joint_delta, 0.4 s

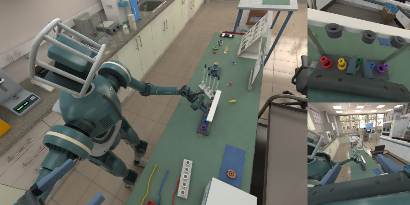R joints -15 83 69 103 -25 76 -40, 308 -331 603, 38 92 -10, 92 -36 15, 110. L joints 14 29 -5 92 -138 49 -15, 597 308 82, 79 -24 -56, -29 -96 0, 16. Torso joints 477. Base. Camera 512 -354 924, -27 60 -75, 95 28 -12

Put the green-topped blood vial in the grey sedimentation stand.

L500492497483499482495494 B500500500
